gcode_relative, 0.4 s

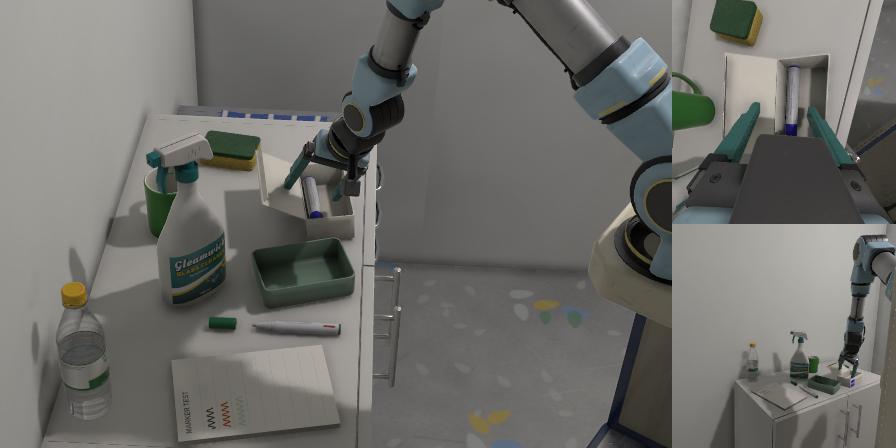R 116 -710 59, -12 -50 -86, -62 71 -33, 70. Camera 1284 134 1109, -65 -45 -61, -58 81 3

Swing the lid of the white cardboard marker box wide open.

G91 G1 X-3.2 Y7.3 Z-2.2 A5.3 B8.2 C-0.4 S11.6
